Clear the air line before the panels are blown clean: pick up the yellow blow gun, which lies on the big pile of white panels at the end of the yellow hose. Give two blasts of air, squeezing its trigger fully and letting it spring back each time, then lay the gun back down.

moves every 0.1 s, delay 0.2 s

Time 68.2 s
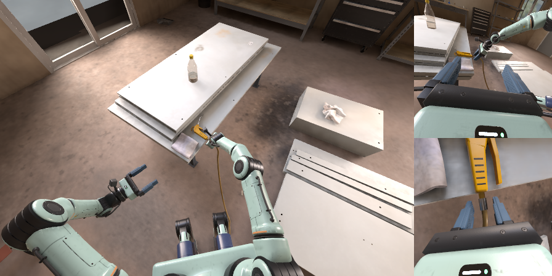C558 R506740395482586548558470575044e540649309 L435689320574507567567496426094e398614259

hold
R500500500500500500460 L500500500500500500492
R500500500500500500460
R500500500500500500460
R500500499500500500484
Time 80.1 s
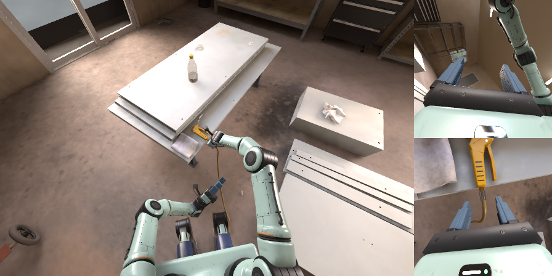C558 R508727388482585549558469575055e548632309 L522714318565443550472421446083e442687275

R508471467e490448484
R506477470e497461486
R504486479
hold
hold
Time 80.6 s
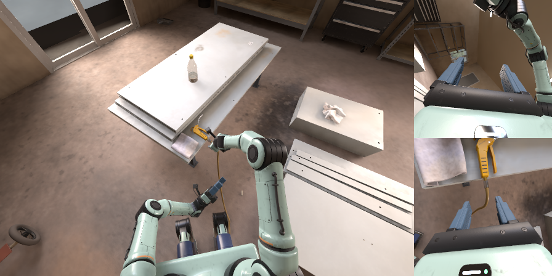C557 R511713375482585549558469575055e545606303 L522714318565443550472421446083e442687275

R500500498
hold
hold
hold
hold
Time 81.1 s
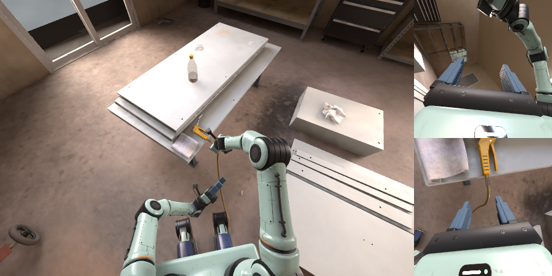C558 R511713373482586549558469575055e545605303 L522714318565443550472421446083e442687275

hold
hold
hold
hold
hold
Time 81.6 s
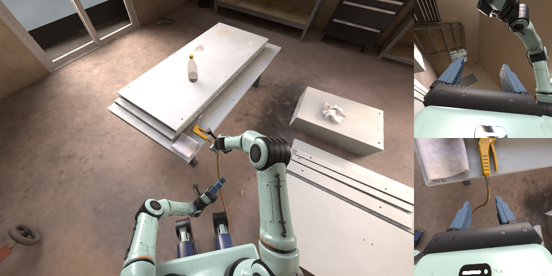C558 R511713373482586549558469575055e545605303 L522714318565443550472421446083e442687275

done
